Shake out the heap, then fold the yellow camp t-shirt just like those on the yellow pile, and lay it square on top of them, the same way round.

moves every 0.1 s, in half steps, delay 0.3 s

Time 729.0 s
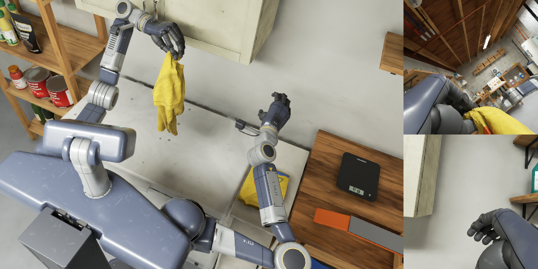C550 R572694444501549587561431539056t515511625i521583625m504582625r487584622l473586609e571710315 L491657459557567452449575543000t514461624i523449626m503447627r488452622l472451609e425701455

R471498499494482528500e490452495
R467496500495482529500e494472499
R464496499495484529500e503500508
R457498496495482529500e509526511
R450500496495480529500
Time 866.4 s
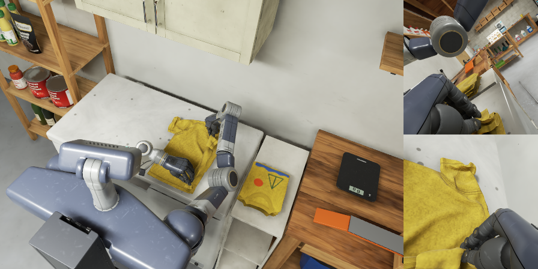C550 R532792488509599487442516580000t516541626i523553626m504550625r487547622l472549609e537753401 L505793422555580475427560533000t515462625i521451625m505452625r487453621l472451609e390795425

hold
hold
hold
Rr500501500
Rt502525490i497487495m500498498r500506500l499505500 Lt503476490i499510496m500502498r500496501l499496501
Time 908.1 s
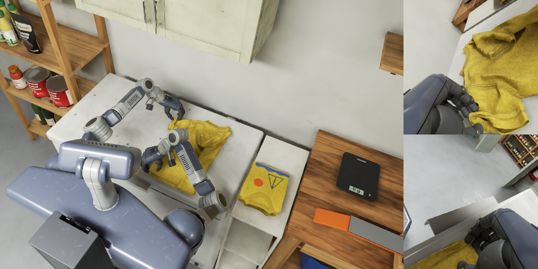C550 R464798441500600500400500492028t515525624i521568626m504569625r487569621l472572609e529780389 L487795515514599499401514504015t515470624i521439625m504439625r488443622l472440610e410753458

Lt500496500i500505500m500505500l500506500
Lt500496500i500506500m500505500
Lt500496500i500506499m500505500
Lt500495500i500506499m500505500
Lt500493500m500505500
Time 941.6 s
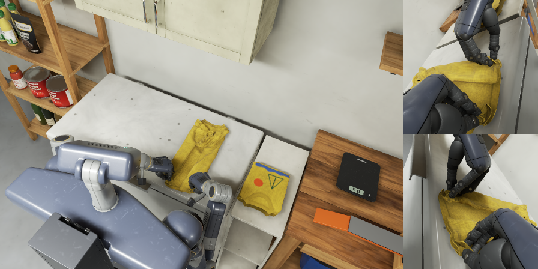C550 R511799417493599513451485586000t516544622i521559625m503557625r488552622l472554610e517806337 L481798430514599503404514475000t513457624i522447626m504453624r487453622l472452609e376768445

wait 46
R502500499 L499496498
R502492499497500499500 L499492498
R503484501 L500484500
R503474501 L500476500
R500470500 L500474500
R501470502500502500500 L501472502500498500500
R501468506 L501470506
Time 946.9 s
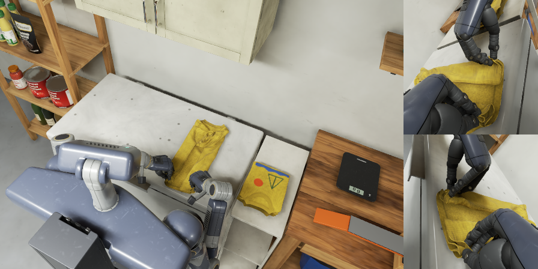C550 R512797417493599512451486586000t516544622i521559625m503557625r488552622l472554609e521805339 L481796430514599503404514475000t513457624i522447626m504453624r487453622l472452609e376767446

R504468510500504500500 L503468508502498499500
R505470511501504502500 L504470510502496499500
R504474510 L505474508
R504480507503502501500 L504478507
R503486505 L502484503499498498500
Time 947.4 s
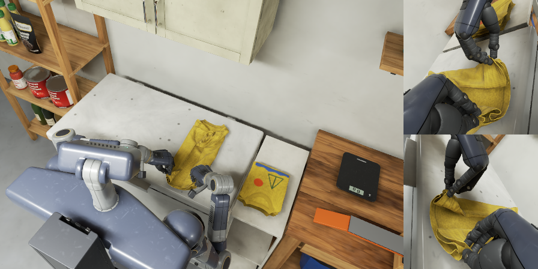C550 R513788419493599512453486587000t516544622i521559625m503557625r488552622l472554609e531801344 L482788432514599504405515473000t513457624i522447626m504453624r487453622l472452609e378763449

hold
hold
hold
R499498498 L499498498
hold
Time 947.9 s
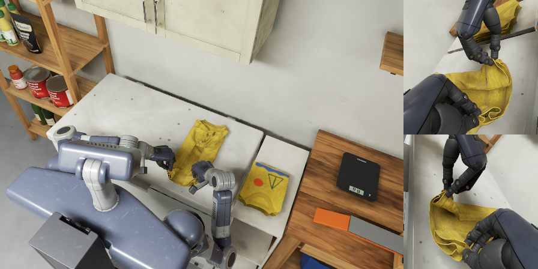C550 R514784421493599513454485587000t516544622i521559625m503557625r488552622l472554609e536798347 L483784433515599504405515471000t513457624i522447626m504453624r487453622l472452609e380760450

hold
hold
L499500498
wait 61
R504490502500502500500 L500490504
R509478506 L500478512502498499500e500480507
R515466512503502501500 L501466521502496499500
R521458518503504501500 L502460527502496499500
R521456522503506501500 L506458532502496499500
R518456524503506501500 L507458534501496497500
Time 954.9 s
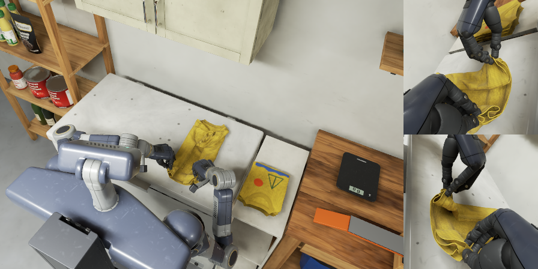C550 R515782422493599513455485588000t516544622i521559625m503557625r488552622l472554609e538796349 L483781435515599504406516471000t513457624i522447626m504453624r487453622l472452609e380758451

R519460526503504501500 L507462534501494497500
R518464529503504501500 L507464534501494497500
R517464532503506501500 L511464536502494496500
R518464536504508502500 L513466539502494496500e510476508
R519466538506506501500 L514468541502494496500
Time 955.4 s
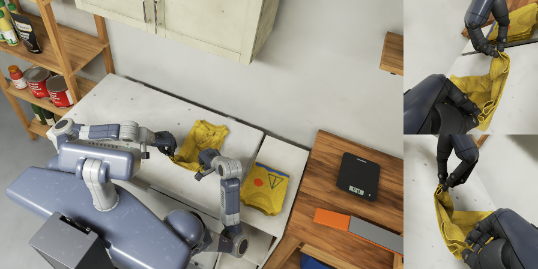C550 R520771429493599516458483589000t516544622i521559625m503557625r488552622l472554609e548788357 L485771444516598506407517467000t513457624i522447626m504453624r487453622l472452609e381752454

R520470539504506500500e518468522 L515468540502494496500
R520474539503506501500 L516472542502494496500
R520478539504506502500 L515478543502494496500
R519482542506508501500 L516482544502494496500
R520486544504508500500 L516486544502492496500
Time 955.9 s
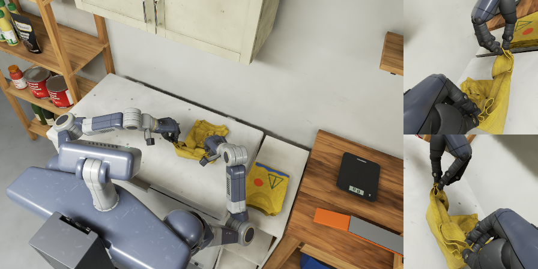C550 R526761439493598519464480591000t516544622i521559625m503557625r488552622l472554609e553779364 L488761455519598508410521462000t513457624i522447626m504453624r487453622l472452609e384747456

R521488546504506500500 L517488546502492496500e515494505
R521490546506506501500 L520490547502494496500e518490506
R520492547506506501500 L520492547502494496500e515494505
R521494546506508501500 L520494547502492496500
R520496547506508501500 L520496547502494496500
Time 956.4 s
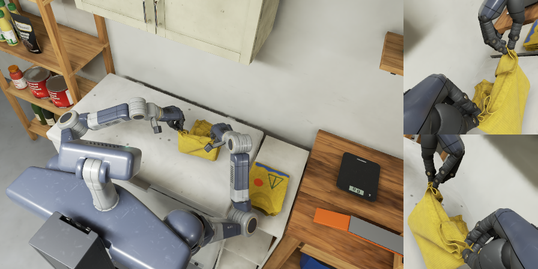C550 R532757452493597522470476592000t516544622i521559625m503557625r488552622l472554609e554773370 L493757468522597511413524457000t513457624i522447626m504453624r487453622l472452609e387745457

R519498545504506500500 L519500545502494496500
R519504545504506500500 L519504545502494496500
R520510544504506500500 L517510546502494496500
R519516542504506500500 L518516543502496496500e515504502
R519520542506506501500 L518520543503496498500
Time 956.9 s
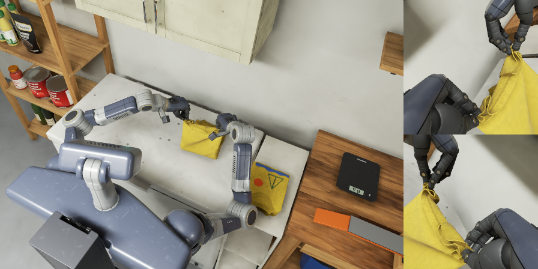C550 R537756466493596527476473593000t516544622i521559625m503557625r488552622l472554609e554770375 L499756482524596514417528452000t513457624i522447626m504453624r487453622l472452609e393744459

R516522542504506502500 L518522541504494495500
R515524540503506501500 L517524539
R517526539504506500500 L515526540502496496500
R516526537504506500500 L516526537503494498500
R515530535503506501500 L515530535502494499500
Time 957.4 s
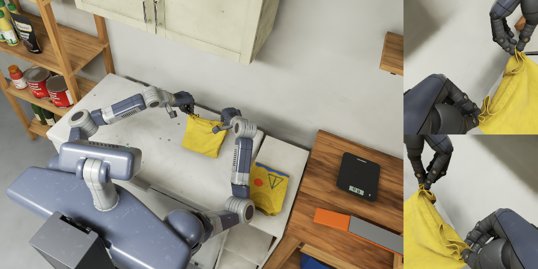C550 R543761478493595530481469593000t516544622i521559625m503557625r488552622l472554609e551769379 L505761495526595517420531449000t513457624i522447626m504453624r487453622l472452609e397746459

R514532534502506499500e494496509 L514534534501496497500
R515536531502504499500 L513538532502496499500
R512538530503504501500 L514538529502496499500
R511542529503504501500 L512538528501496497500
R511540526502504499500 L510538527502496499500e520508497
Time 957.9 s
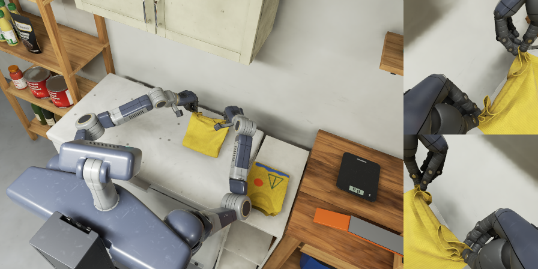C550 R548769489495594532486467593000t516544621i521559625m503557625r488552622l472554609e549769382 L510769506527594519423533446000t513457624i522447626m504453624r487453622l472452609e403750459

R508536521502504499500 L508536524502496499500
R506532517 L508532516
R506526510 L504526510500498500500
R503516505502502499500 L501516506
L501508502
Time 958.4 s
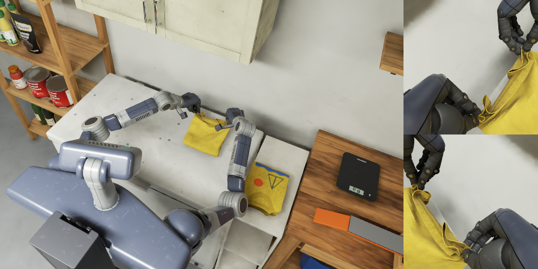C550 R551780498496594534489466593000t516544621i521559625m503557625r488552622l472554609e546769385 L513780514527594521425534444000t513457624i523447626m504453624r487453622l472452609e408754458

R499500498
R499498498
hold
hold
hold
hold
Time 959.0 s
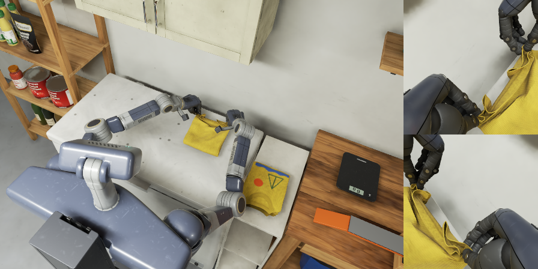C550 R552785500497594534490466593000t516544621i521559625m503557625r488552622l472554609e544770386 L514785516527594521425534443000t513457624i523447626m504453624r487453622l472452609e410755457

R499496498 L498498497
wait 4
R500506496498500501500 L498506497498498501500
R500514496496500500500 L498512497
R500518496 L498516497499500503500
R498516497497500499500 L498518497499500503500
R500516496497500499500 L498518497498500504500
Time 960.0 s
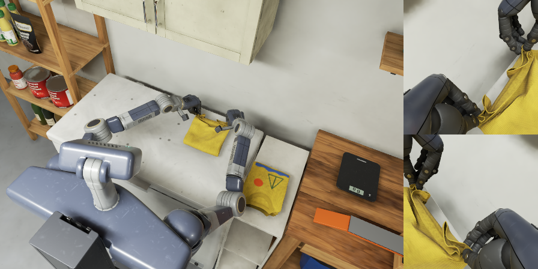C550 R552785499497594534490466594000t516544621i521559625m503557625r488552622l472554609e544770386 L514785516527594521426534442000t513457624i523447626m504453624r487453622l472452609e410756457

R500516496497500499500 L496514498
R500510496 L496508498
hold
R499498498500500500500
R499498498
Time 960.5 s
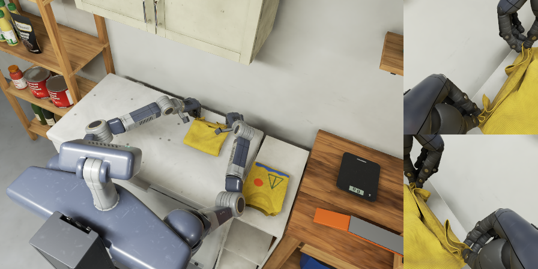C550 R553790499497595531490469595000t516544622i521559625m503557625r488552622l472554609e544771386 L513790516524595519425531442000t513457624i523447626m504453624r487453622l472452609e411757456

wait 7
Rt502517492i500486495m501495497r499502500l500502500 Lt505474487i497518492m500503497r500498500l500497500
Rt501502498i500497498m501503499r499508500l500506500 Lt503493496i498502499m500490502r500493500l499489501
Rt499485502i500508500m500511500r500515500l500514500 Lt502513500i499489500m500481501r500484500l499481501
Rt499479503i500511500m500512500r501512500l500515500 Lt503519501i500485500m499480501r500483500l500481500
Rt499478503i500512501m500511501r501509500 Lt503523501i500483499m500486500r501488500l501490499
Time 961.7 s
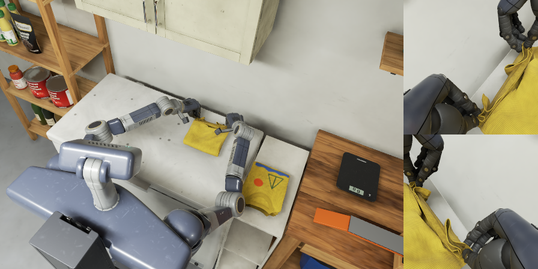C550 R552791499497595530490469595000t516544622i521559625m504557625r488552622l472554609e544771386 L513791516524595519425531442000t513457624i522447627m504453624r487453622l472451609e410757456

Rt500489501i500506500m500505500r500506500l500507500 Lt500513501i500490499m500493500r500491500l501493499
Rm500501500 Lt500504500i500497499r500494500
hold
hold
hold
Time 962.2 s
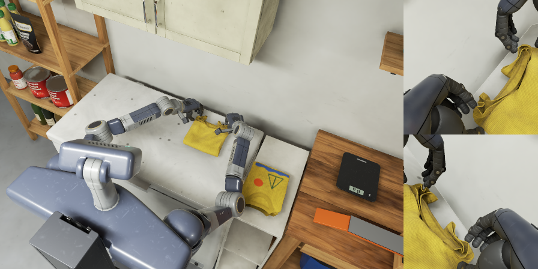C550 R552791499497595530490469595032t515523624i521570625m504570625r488568622l472571610e544771386 L513791516524595519425531442032t515477624i521429626m504431625r488434622l472431609e410757456

Rt500504500r500495500l500495500
Rt500508499i500497500m500499500 L499496498
R498496497t500510498i500496499m500498499
Rm500498500
Rt500502500i500498500m500498500r500498500l500498500
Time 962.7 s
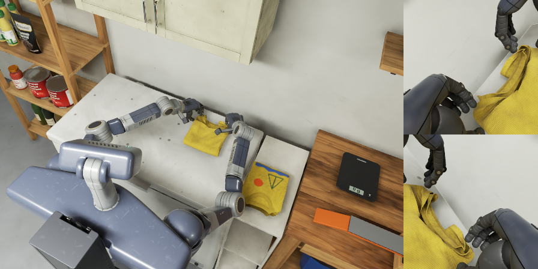C550 R552791499497595530490469595031t515524624i521570625m504570625r488570622l472572610e544771386 L513791516524595519425531442032t515476625i521430626m504430625r487430622l472428609e410757456

R499498498t500492502i500503501m500502501r500505500l500505500
L500496496
R499496498t500493501
R498496501 L501496502
R500496507 L504498507
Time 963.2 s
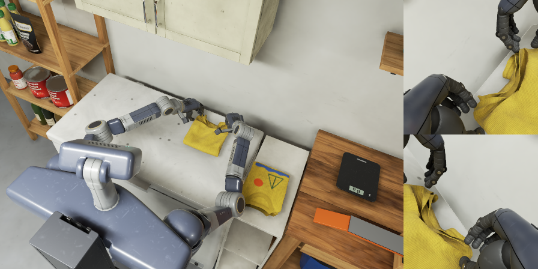C550 R552790499497595530490469595021t515531623i521567625m504568625r488566622l472568610e544771386 L513790516524595519425531442031t515476625i521430626m504430625r487430622l472428609e410757456

R500496514503500501500 L511496510501500497500
R501494521 L514494515
R501490525503500501500 L515492517501500497500
R501488525504500500500 L514490519502500496500
R502488522504500500500 L514488519504498495500
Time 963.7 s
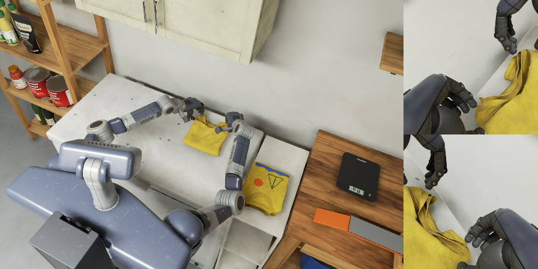C550 R553790501497595531490469594031t515524624i521570625m504570625r488571622l472573610e543769387 L515790517525595519425532442031t515476625i521430626m504430625r487430622l472428609e412757456

R504486518506500501500 L512486516
R504482514506500501500 L506480510503500498500
R503478508 L501476506e506486501
R501472502502500499500 L498472504503500498500e503484505
R502468499502500499500 L497470502e502486503
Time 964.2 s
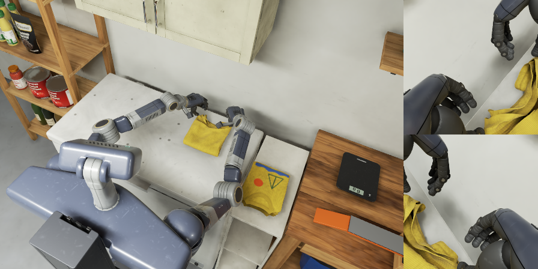C550 R554787508496594534490465593031t515524624i521570625m504570625r488571622l472573610e541764393 L519787523527594521426534442031t515476625i521430626m504430625r487430622l472428609e419755456

R503468498 L497468499501500497500
R502472496503500501500 L496470498
R500472493 L495474496
R501472490 L494474494
R499474487 L491474489
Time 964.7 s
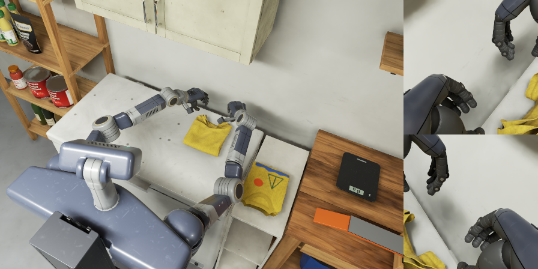C550 R555780510496593536490464593031t515524624i521570625m504570625r488571622l472573610e542760395 L519780525529593523427537443031t515476625i521430626m504430625r487430622l472428609e418751457

R496478482 L489476486
R493478478 L488478481
R492478476 L489478479
R494480475e513502487 L486482478
R492484476 L486484478
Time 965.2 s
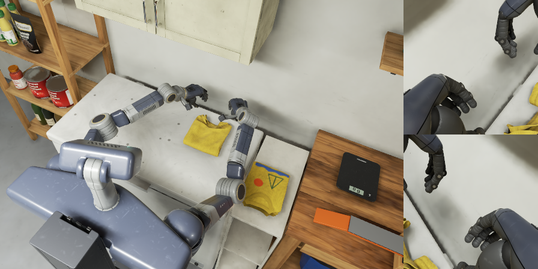C550 R555774507496593537491463592031t515524624i521570625m504570625r488571622l472573610e543760393 L517773523530593523427537443031t515476625i521430626m504430625r487430622l472428609e416749458

R493488478 L488488481
R494492483 L492492486
R498494489 L495494492
hold
hold
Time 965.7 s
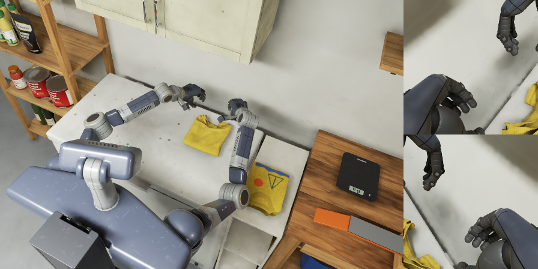C550 R553769502496593537490463592031t515524624i521570625m504570625r488571622l472573610e547762389 L514769518530593523427537443031t515476625i521430626m504430625r487430622l472428609e411748459

R498498497m500499500r500499500 L497498495t500498500i500501500m500501500r500502500l500501500
R490498487t500502500i500499500r500498500l500498500 L495498484i500502500m500502500
R483500473499500498500t500507499i500497499m500498499 L493500469r500501500e488496503
R475500459497500499500t500502500i500499500m500499500r500499500 L490500454499502503500m500501500e479498501
R469502451t500505499i500497500m500498500 L486502443
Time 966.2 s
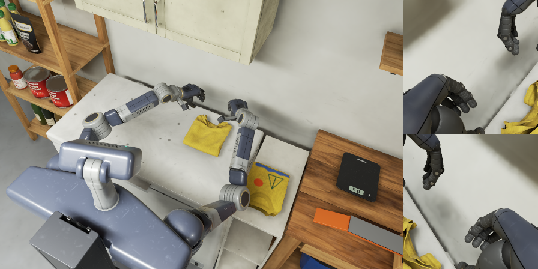C550 R553768501496593537490463592031t515524624i521570625m504570625r488571622l472573610e547763388 L514768517530593523427537443031t515476625i521430625m504430625r487430622l472428609e410748459

R467504447497498499500t500497501i500501501m500500501 L485506438499502503500
R467506447 L485506441
R468508449497498499500 L484508444497502502500
R471510450 L486510443e482506497
R472514451496500500500 L487512445499502503500e483508496
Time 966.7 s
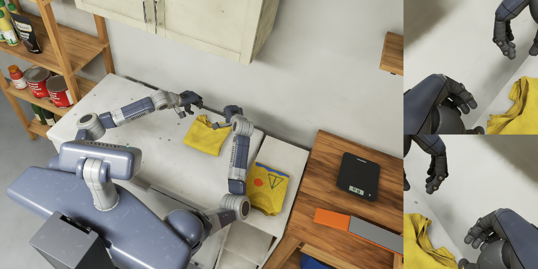C550 R546769490496593536490464593024t515529624i521567625m504568625r488569622l472571610e548771382 L511769505528593522426536443028t515475625i521432625m504432625r487431622l472429609e403750459

R472518451 L485518446499500503500e487514494
R473524453497498499500 L486524447498500504500
R473528456497498499500 L487528449
R476530461496500500500e492526472 L489530455497500502500
R481528465 L490528461
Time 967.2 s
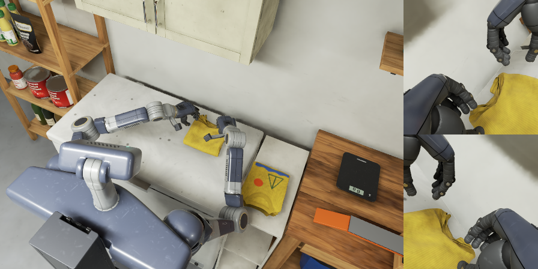C550 R538773476496594533489467594028t515526625i521568626m504569626r488569622l472571610e547780373 L507773490527594521425534443028t515475625i521432625m504432625r487431622l472429609e397754457

R486522473 L491524470499500503500
R489514483 L495514480
R496506490 L496506490
L498502497
R499500498
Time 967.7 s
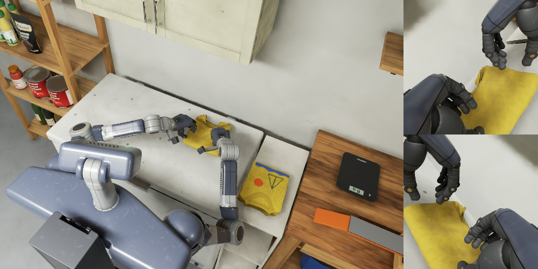C550 R533781466496595531489468594028t515526625i521568626m504569626r488569622l472571610e543788365 L504781479525595519424531443028t515475625i521432625m504432625r487431622l472429609e394760455

hold
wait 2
R498500497 L498500497501500497500
R499504494504500500500 L497504495504500495500
R497508492510500501500 L496508493506500491500
R497512492513500502500 L496512493507500489500
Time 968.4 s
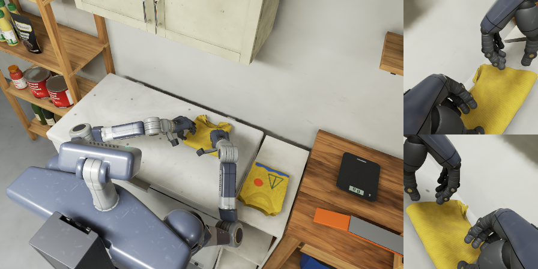C550 R532782466496595531489469594028t515526625i521568626m504569626r488569622l472571610e543789364 L504782478525595519424531443028t515475625i521432625m504432625r487431622l472429609e394761454

R497516492513500502500 L495516496508500490500
R499520491514500500500 L497518495508500490500
R499522494515498502500 L497520495509500488500e484534477
R499522494514498503500 L497524495509500488500
R500524496513500502500 L498526497507500489500
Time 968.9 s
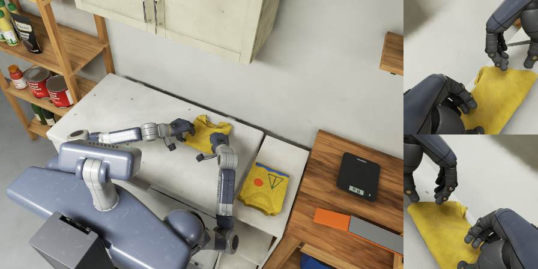C550 R532785464496592539489461591028t515526625i521568626m504569626r488569622l472571610e539794359 L503784477532592524427540445028t515475625i521432625m504432625r487431622l472429609e391767451

R500526496513500502500 L500526496508500490500
R498528497513500502500 L498528497508500490500
R499528498510500501500 L500528496506500491500
R500522500507500500500 L499522498506500494500
R500514500506502501500 L500516500504500495500
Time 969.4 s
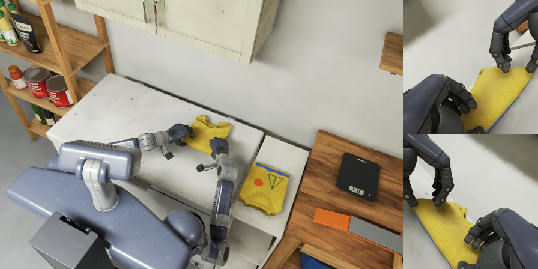C550 R532791464494586551489449585028t515526625i521568626m504569626r488569622l472571610e530801351 L503791476541586531432551448028t515475625i521432625m504432625r487431622l472429609e387778443

R499506498 L500508500
R499502498502500499500
R499500498
Lt500501500
hold
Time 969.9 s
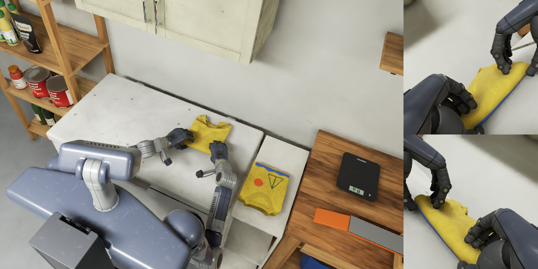C550 R532796464493582556491443582028t515526625i521568626m504569626r488569622l472571610e524804347 L503796476546582534435557451027t515474624i521432625m504432625r487431622l472429609e386786436

Rt500499500 Lt499502500
hold
R499500498 L500500500
Rt500498500
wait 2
R498502501t500504500i500494500m500494500r500495500l500494500 L500502500t500496500i500505500m500505500r500506500l500505500
hold
R499502503i500494499m500494499r500495500l500494499 L501502502t500496500i500506500m500505500r500506500l500505500
R499502503t500504500i500494499m500494499r500495500l501494499 L503502501t500496500i500506500m500506500r500506500l501505500
Ri500495500m500494500r500495500l501494500 Li500506500r500506500l500505500
